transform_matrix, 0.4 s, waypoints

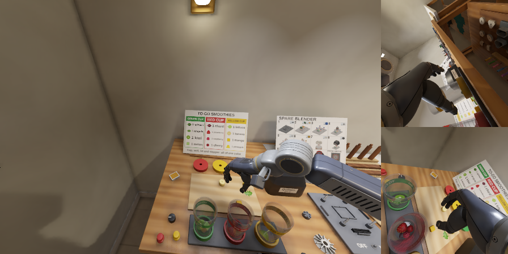R 444 -132 189, -1 0 -100, 72 69 -1, 42, tips 15 18 125, 24 76 126, 6 75 126, -10 40 64, -21 40 58. L 281 -256 67, 98 1 -18, -1 100 0, 96, tips 15 12 123, 21 -106 124, 4 -106 125, -13 -107 122, -27 -102 104. Base. Camera 123 6 614, 86 8 -50, 9 -100 0
right matrix: -0.689 0.724 -0.014 0.444 0.724 0.689 -0.003 -0.132 0.008 -0.012 -1.000 0.189; gripper: 0.042; thumb: 0.015 0.018 0.125; index: 0.024 0.076 0.126; middle: 0.006 0.075 0.126; ring: -0.010 0.040 0.064; little: -0.021 0.040 0.058
left matrix: -0.177 -0.011 0.984 0.281 0.000 1.000 0.011 -0.256 -0.984 0.002 -0.177 0.067; gripper: 0.096; thumb: 0.015 0.012 0.123; index: 0.021 -0.106 0.124; middle: 0.004 -0.106 0.125; ring: -0.013 -0.107 0.122; little: -0.027 -0.102 0.104
base: 0.000 0.000 0.000

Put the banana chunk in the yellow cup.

right matrix: -0.695 0.719 -0.006 0.537 0.719 0.696 0.000 -0.121 0.004 -0.004 -1.000 0.150; gripper: 0.045; thumb: 0.015 0.017 0.125; index: 0.024 0.077 0.126; middle: 0.006 0.077 0.126; ring: -0.010 0.040 0.066; little: -0.021 0.039 0.059
left matrix: -0.176 -0.010 0.984 0.280 0.001 1.000 0.010 -0.256 -0.984 0.003 -0.176 0.066; little: -0.028 -0.104 0.102
